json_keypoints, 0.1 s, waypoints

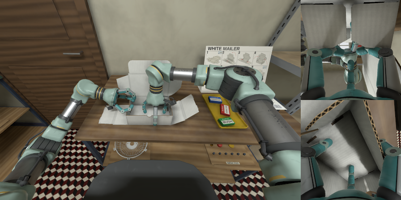R 493 -19 21, -13 1 -99, -48 87 7, 103, tips 0 -58 146, 52 30 146, -51 32 146. L 516 86 93, -1 -95 -31, 87 14 -47, 33, tips 0 24 133, 19 -15 132, -22 -13 133. Base. Head 1 42. Camera 104 2 473, 75 1 -66, 1 -100 0
{"right": {"points": [507.7, -19.8, 139.7, 522.3, -72.9, 16.5, 463.0, 34.9, 24.7], "thumb": [0.0, -58.5, 146.3], "index": [51.9, 30.3, 146.2], "middle": [-51.2, 31.7, 146.0]}, "left": {"points": [517.5, 200.1, 131.0, 538.9, 89.9, 80.9, 492.6, 82.5, 105.6], "thumb": [0.0, 23.8, 133.0], "index": [19.2, -14.8, 132.3], "middle": [-22.1, -12.8, 133.0]}, "base": [0.0, 0.0, 0.000], "head": [0.011, 0.726]}

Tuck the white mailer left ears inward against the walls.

{"right": {"points": [511.2, -22.0, 125.3, 522.4, -75.0, 1.8, 463.2, 32.4, 11.6], "thumb": [0.0, -59.5, 146.3], "index": [51.0, 30.0, 146.4], "middle": [-51.2, 29.7, 146.9]}, "left": {"points": [517.8, 200.2, 112.8, 532.9, 88.9, 66.0, 498.6, 83.4, 84.6], "thumb": [0.0, 18.7, 132.6], "index": [15.2, -9.0, 132.8], "middle": [-15.4, -8.5, 132.8]}, "base": [0.0, 0.1, 0.000], "head": [0.020, 0.725]}
